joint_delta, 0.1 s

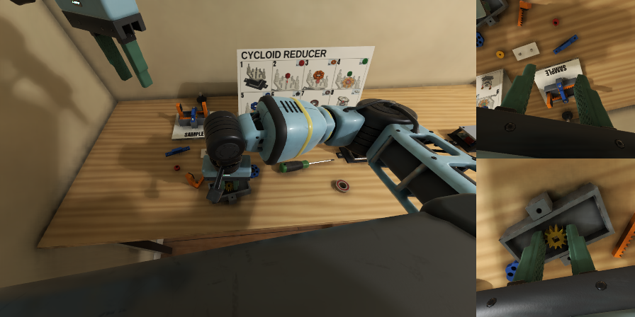R joints 106 18 -86 112 78 -94 103, 397 -18 42, 0 0 -100, 16 99 0, 26. L joints 142 27 -88 83 109 -105 23, 530 137 306, -1 1 -100, 59 81 0, 46. Torso joints 376. Base. Camera 196 -11 467, 56 -9 -82, -16 -99 0

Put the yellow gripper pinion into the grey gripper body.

R494500495497492504498475 L500500500499500500499500 B500500500
